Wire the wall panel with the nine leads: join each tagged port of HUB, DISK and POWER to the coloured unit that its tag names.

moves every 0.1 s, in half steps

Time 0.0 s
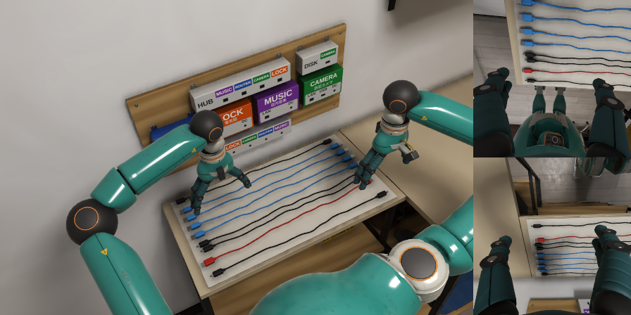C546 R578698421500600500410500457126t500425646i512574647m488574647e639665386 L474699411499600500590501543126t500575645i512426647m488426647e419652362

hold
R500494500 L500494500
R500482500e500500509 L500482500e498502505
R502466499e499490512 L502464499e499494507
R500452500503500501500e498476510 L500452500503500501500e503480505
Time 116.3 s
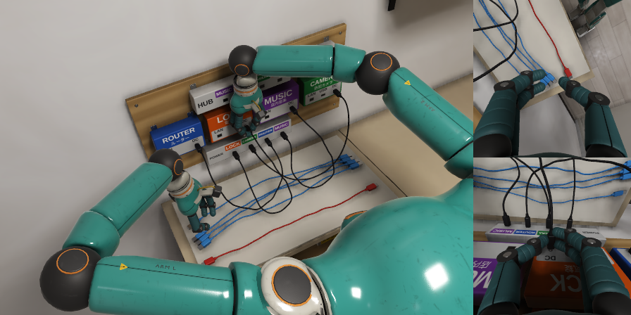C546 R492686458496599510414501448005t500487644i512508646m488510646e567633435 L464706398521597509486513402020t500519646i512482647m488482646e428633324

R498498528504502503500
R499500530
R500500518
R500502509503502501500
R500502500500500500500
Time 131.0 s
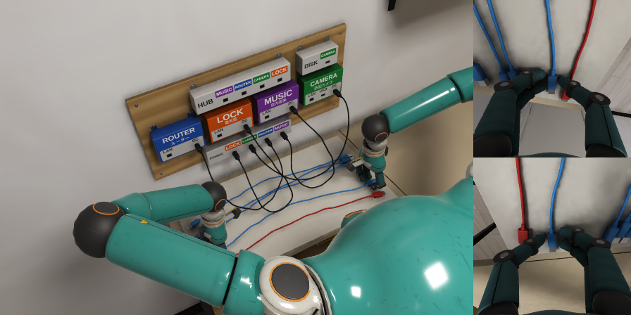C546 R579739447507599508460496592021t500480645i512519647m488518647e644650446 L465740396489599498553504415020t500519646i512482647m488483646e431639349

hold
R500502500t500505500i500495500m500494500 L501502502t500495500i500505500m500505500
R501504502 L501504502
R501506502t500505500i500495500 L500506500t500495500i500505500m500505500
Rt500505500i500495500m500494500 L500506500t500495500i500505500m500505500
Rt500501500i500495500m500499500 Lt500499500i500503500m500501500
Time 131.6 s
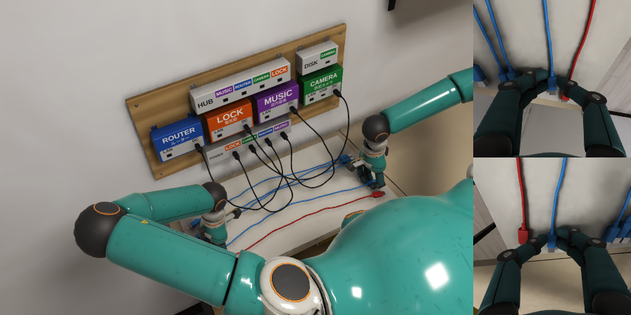C546 R579739447507599508460496592011t500485646i512514647m488513647e644650446 L465740396490599498553504415011t500515646i512486647m488487647e431639349

R499506503i500499499m500498499 Lt500491496i500508497m500507497
Rt500510496i500492497m500491496 Lt500481491i500515493m500515493
R500504500t500520491i500486494m500484493 Lt500474486i500520490m500520490
R499494498500494500500t500526486i500481491m500480490 L500496500500506500500i500519491
R499482494502488499500i500481491m500480490 L503482496500512500500
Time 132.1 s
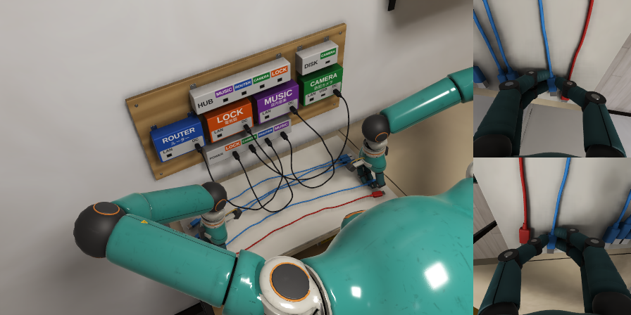C546 R579739447507599508458496591007t500487645i512511646m488512646e644650446 L465740396490599498551504414007t500512644i512489646m488488646e431639349

R504468476502480499500t500522488i500483492m500482491 L514468479501520502500
R508458458500472500500t500517492i500488495m500485494e517470489 L526456467501528502500t500482491i500514494m500515494
R497448459501466502500e511466490 L530448476500534500500t500484493i500513495m500514495e502470477
R479442468501464502500e496468496 L531440496502536499500t500484492m500514494e506466486
R466438481501462502500 L529436514502538499500e508466494
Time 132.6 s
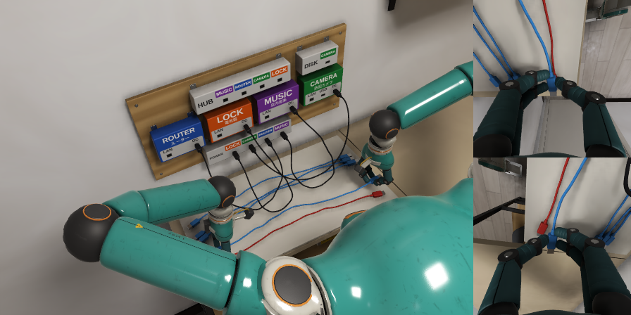C546 R578727439504599511436494577007t500487644i512511646m488512647e646643444 L471728391489599503527505404007t500512644i512488646m488487647e431633343

R462438486498462501500 L529438522501538497500
R458438487500462500500 L526438525502538499500
R459442489501462502500 L525438528500538500500
R457440495501462502500 L522436531502538499500
R454442498501462502500 L521438534502538499500
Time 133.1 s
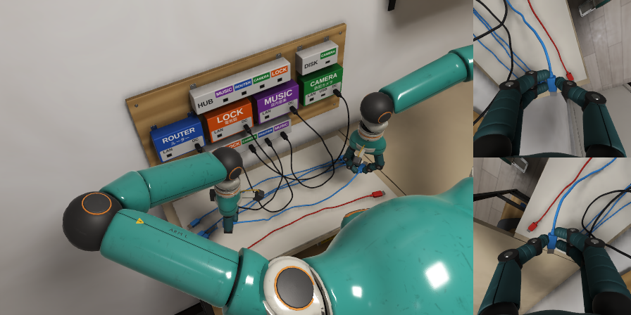C546 R566709436498599512412493546007t500487644i512511646m488512647e640635444 L479709399492599508488507401007t500512644i512488646m488487646e434626343

R451444500501462502500 L520440535502538499500
R448448503501462502500 L519440538502538499500e516474510
R444456508501462502500e461484506 L516440541502538499500
R439464512501462502500 L514440542502540499500
R433470518501462502500 L513440545502540499500
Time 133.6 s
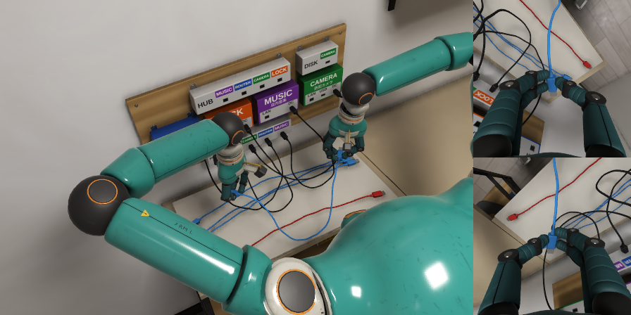C546 R551696437492599511401491512007t500487644i512511646m488512647e630630446 L483692410497599511454509412007t500512644i512488646m488487646e438619346

R430482521501462502500 L513446545502538499500
R430482526501462502500 L512446547502538499500
R433480527501462502500 L511444548503538501500
R434482528501462502500 L509446549504538500500
R433482531501462502500 L507448550504538498500
